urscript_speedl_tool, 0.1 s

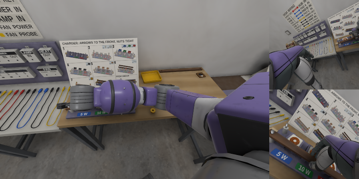R -179 438 286, 0 100 1, -10 -1 99, 16, tips 15 32 124, 24 63 125, 6 63 125, -10 43 56. L -389 125 -133, 0 100 0, 53 0 -85, 96, tips 15 12 123, 21 -106 124, 4 -106 125, -13 -107 122. Base. Head -32 49. Camera 502, 0 75 66, 100 0 0

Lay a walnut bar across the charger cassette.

speedl(in_tool([-0.001, 0.009, 0.003, 0.00, 0.00, 0.00]), a=5) # right
rq_move(251) # right
set_thumb([0.000, 0.000, 0.000]) # right
set_index([0.000, 0.000, 0.000]) # right
set_middle([0.000, 0.000, 0.000]) # right
set_ring([0.000, 0.000, 0.000]) # right
speedl(in_tool([0.000, 0.000, 0.000, 0.00, 0.00, 0.00]), a=5) # left
rq_move(0) # left
set_thumb([0.000, 0.000, 0.000]) # left
set_index([0.000, 0.000, 0.000]) # left
set_middle([0.000, 0.000, 0.000]) # left
set_ring([0.000, 0.000, 0.000]) # left
set_base([0.000, 0.000, 0.00])
set_head([0.00, 0.00])
